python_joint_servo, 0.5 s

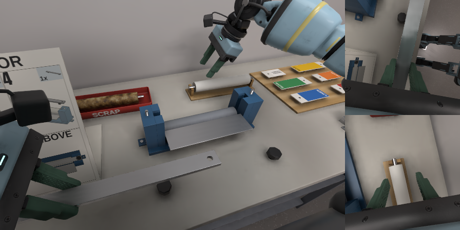R joints 123 43 -81 69 -80 80 -65, 667 -285 111, 24 34 -91, 97 -4 24, 55. L joints 124 44 -67 136 -71 85 6, 328 98 142, 0 -34 -94, -100 0 0, 27. Torso joints 367. Base. Head -16 45. Camera 206 -23 391, 68 -20 -70, -28 -96 0
right.servo_j([2.154, 0.756, -1.410, 1.200, -1.391, 1.397, -1.130])
right.gripper.move(0.055)
left.servo_j([2.158, 0.771, -1.172, 2.379, -1.244, 1.491, 0.097])
left.gripper.move(0.027)
torso.move(0.367)
base.move(0.000, 0.000, 0.000)
head.move(-0.288, 0.781)

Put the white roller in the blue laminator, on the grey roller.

right.servo_j([2.112, 0.795, -1.407, 1.193, -1.393, 1.375, -1.186])
left.servo_j([2.157, 0.773, -1.170, 2.380, -1.243, 1.488, 0.095])
left.gripper.move(0.000)
head.move(-0.287, 0.780)
